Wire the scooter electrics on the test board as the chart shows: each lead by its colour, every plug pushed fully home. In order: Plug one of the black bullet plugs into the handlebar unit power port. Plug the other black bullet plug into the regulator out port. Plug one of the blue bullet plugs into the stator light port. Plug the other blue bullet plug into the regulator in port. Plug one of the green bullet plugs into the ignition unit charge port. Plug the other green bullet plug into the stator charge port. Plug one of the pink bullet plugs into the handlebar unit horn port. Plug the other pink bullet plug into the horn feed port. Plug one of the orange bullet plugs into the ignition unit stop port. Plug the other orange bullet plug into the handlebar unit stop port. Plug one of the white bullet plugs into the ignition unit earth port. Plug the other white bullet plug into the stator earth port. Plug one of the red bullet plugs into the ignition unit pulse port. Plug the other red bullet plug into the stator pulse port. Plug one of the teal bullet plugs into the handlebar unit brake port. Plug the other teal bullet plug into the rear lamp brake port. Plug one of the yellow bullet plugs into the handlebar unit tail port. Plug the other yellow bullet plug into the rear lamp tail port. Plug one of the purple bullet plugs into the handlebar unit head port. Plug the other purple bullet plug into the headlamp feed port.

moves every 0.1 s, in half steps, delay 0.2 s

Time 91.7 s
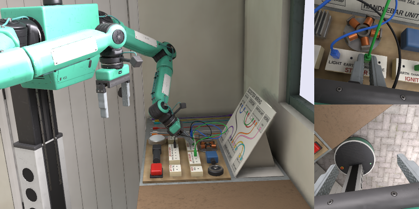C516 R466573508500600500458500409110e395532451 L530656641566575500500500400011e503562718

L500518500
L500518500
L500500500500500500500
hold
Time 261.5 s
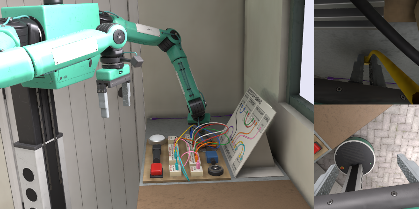C516 R467573508500600500458500409110e395532451 L547663704515581557403502524011e509544720

L486422460476456477500
L484416453469442475500
L483414449466434473500
L485414448465430474500
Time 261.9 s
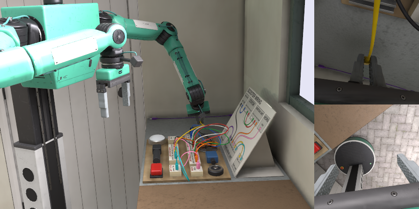C516 R466573508500600500458500409110e395532451 L545647696513587547402519491011e504535729

L485414448466428478500
L484414446465426482500
L482416445466424486500
L480426439468426489500
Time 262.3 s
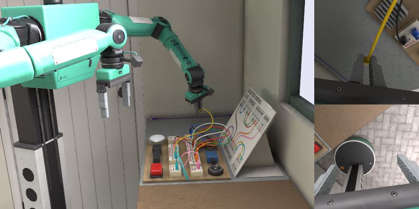C516 R466573508500600500458500409110e395532451 L542628684508596528426525438011e496529738

L480438431471428493500e500482502
L477456417474432496500e514490490
L474472404477442500500
L468488390482454502500
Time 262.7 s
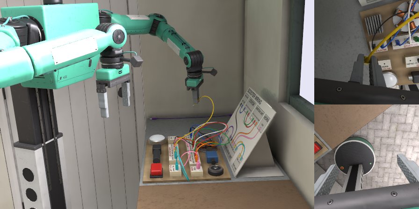C516 R466573508500600500458500409110e395532451 L538615669503599510471511405011e495526739

L468496380486466501500
L466498374492480500500
L464498373495488495500e568522419
L462498375498494490500e568522409
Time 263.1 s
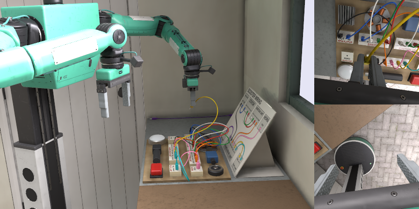C516 R466573508500600500458500409110e395532451 L532614644501600501497501400011e506530728

L461498378498498482500e563526399
L457502381499500473500e560530388
L455506386499500465500
L454522398498500459500
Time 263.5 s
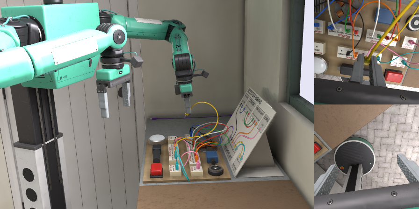C516 R466573508500600500458500409110e395532451 L525614621510599500500500400011e516534713

L455544412497500457500
L461570427499500455500e512574375
L469590444499500455500e495582384
L477598458498502461500e483582407
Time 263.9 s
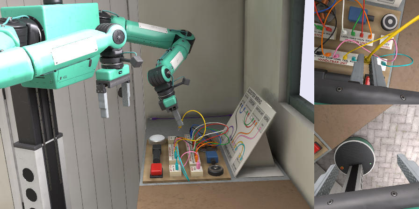C516 R466573508500600500458500409110e395532451 L514624598543590501500500400011e526549680

L482594471498502469500e476574430
L490578484499500480500e476556453
L495560495501500489500e481540472
L498540500501500496500e489522488
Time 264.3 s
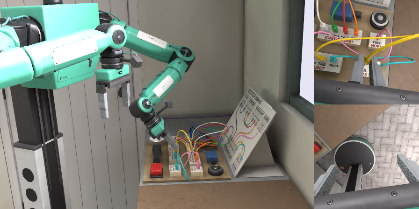C516 R466573508500600500458500409110e395532451 L510643590563578500500500400011e521564663

L499524502e495512495
L499510504
L499504504
hold
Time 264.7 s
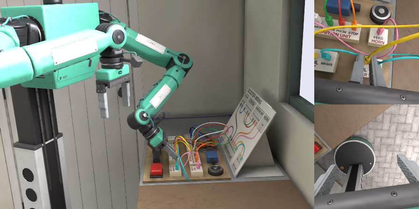C516 R466573508500600500458500409110e395532451 L510650590564577500500500400011e519568662

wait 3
L499498504
hold
L499498504
hold
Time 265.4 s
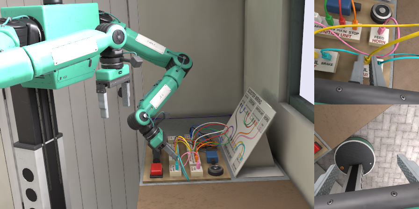C516 R466573508500600500458500409110e395532451 L510650590564577500500500400011e519568662

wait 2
L500502502
L501506504
L499510504
L499510502
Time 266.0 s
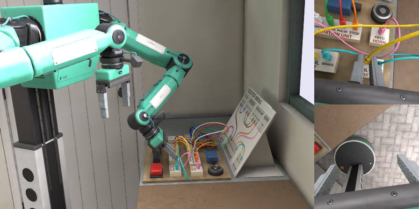C516 R466573508500600500458500409110e395532451 L511650590564577500500500400011e519568662

L498510500
L499510502
L499510502
L500508502
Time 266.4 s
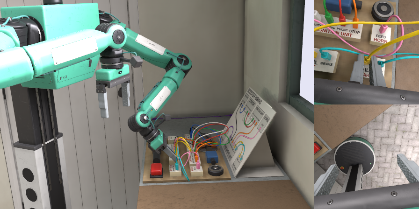C516 R466573508500600500458500409110e395532451 L510653590564577500500500400011e518570662

L500510502
L500512502
L500512502
L500512502
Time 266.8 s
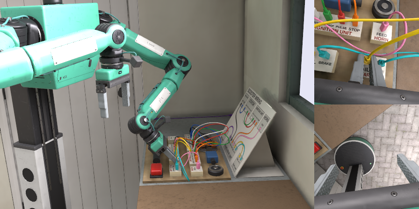C516 R466573508500600500458500409110e395532451 L510654590564577500500500400011e518570662

L501516504
L501518504e499502494
L500518502
L500500502500500500500
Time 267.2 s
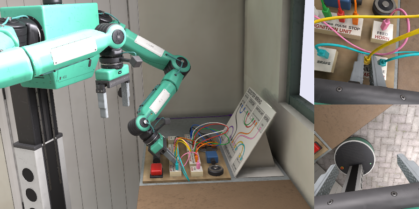C516 R466573508500600500458500409110e395532451 L510657590564576500500500400011e517571661

hold
hold
hold
hold
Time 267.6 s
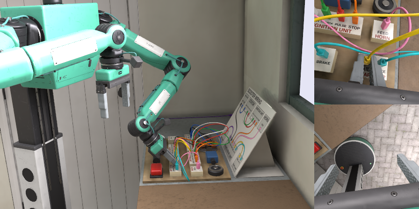C516 R466573508500600500458500409110e395532451 L510657590564577500500500400011e517571661

hold
L500498502500500502500
L500496502
hold
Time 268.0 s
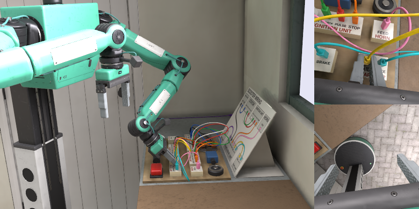C516 R466573508500600500458500409110e395532451 L510657590564577500500500400011e517571661

L499496502500500498500
hold
hold
L499498502500500500500
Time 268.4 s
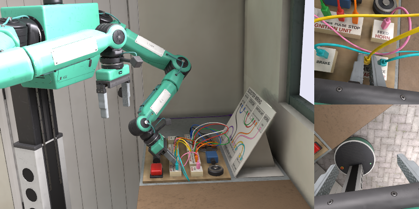C516 R466573508500600500458500409110e395532451 L510657590564577500500500400011e517571662

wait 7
L499498502500500500515
L499498502500500500507
hold
hold
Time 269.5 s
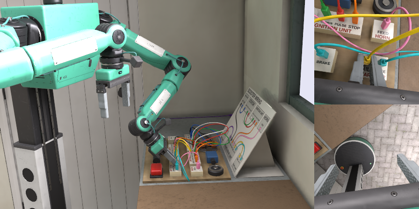C516 R466573508500600500458500409110e395532451 L511656590563577500500500400026e518571662

hold
L494490501
L488480503500500498500
L481466505
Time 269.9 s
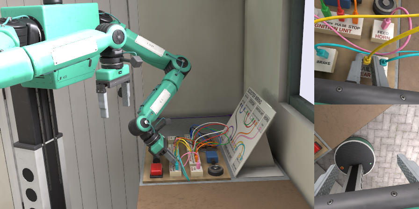C516 R466573508500600500458500409110e395532451 L510656590563577500500500400018e518571662

L475454508500500502500
L473436517504500507500e517470512
L476420527505502511506e524456521
L483404539506504515500e525444541
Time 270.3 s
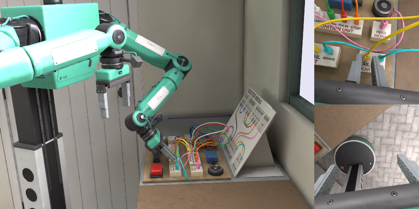C516 R466573508500600500458500409110e395532451 L506648591563578500499501400018e519568663

L490398552509502520500e525434558
L495398561510502524500e522428569
L495408571510504524500e514428581
L495428586510506524500e502432597
